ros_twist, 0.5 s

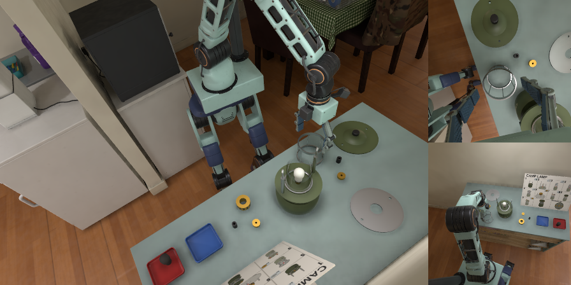R 423 177 971, 1 0 -100, 98 17 1, 108. Base. Camera 878 -192 1706, -63 7 -77, 34 92 -20

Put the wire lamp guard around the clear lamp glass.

twist: {linear: {x: -0.002, y: 0.000, z: -0.066}, angular: {x: 0.00, y: 0.00, z: 0.00}}
gripper: {position: 0.108}
cmd_vel: {linear: {x: 0.000, y: 0.000}, angular: {z: 0.000}}
